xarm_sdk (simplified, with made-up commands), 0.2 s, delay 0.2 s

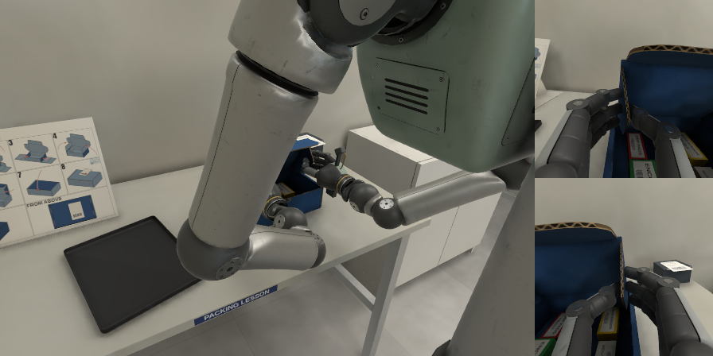R 538 -116 143, 100 5 4, 5 -100 -1, 0, tips 0 -9 143, 23 8 145, 0 9 145, -23 13 144. L 532 103 144, 100 1 4, 1 -100 1, 0, tips 0 9 143, 23 -10 146, 0 -9 145, -23 -12 144. Base. Camera -189 439 577, 76 -43 -48, -48 -88 2
right.set_servo_cartesian([537.6, -115.8, 142.6, -19.5, -87.8, -157.7])
right.set_gripper_position(0)
right.move_thumb(0.0, -9.0, 142.9)
right.move_index(23.0, 7.8, 145.1)
right.move_middle(0.0, 8.5, 145.3)
right.move_ring(-23.0, 13.1, 144.4)
left.set_servo_cartesian([532.5, 103.2, 144.2, 13.2, -87.4, 167.4])
left.set_gripper_position(0)
left.move_thumb(0.0, 8.7, 143.4)
left.move_index(23.0, -10.2, 145.6)
left.move_middle(0.0, -8.6, 145.1)
left.move_ring(-23.0, -12.1, 144.2)
base.move(0.0, 0.0, 0.0)

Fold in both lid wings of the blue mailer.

right.set_servo_cartesian([524.2, -119.5, 118.4, -2.8, -84.3, -175.6])
right.move_thumb(0.0, -8.7, 142.6)
right.move_index(23.0, 6.5, 144.7)
right.move_middle(0.0, 8.5, 145.0)
right.move_ring(-23.0, 13.0, 144.2)
left.set_servo_cartesian([518.8, 106.4, 119.3, -1.3, -83.8, 183.0])
left.move_thumb(0.0, 3.0, 140.8)
left.move_index(23.0, -1.2, 142.7)
left.move_middle(0.0, -2.6, 142.9)
left.move_ring(-23.0, -12.5, 144.2)
base.move(0.0, 0.1, 0.0)
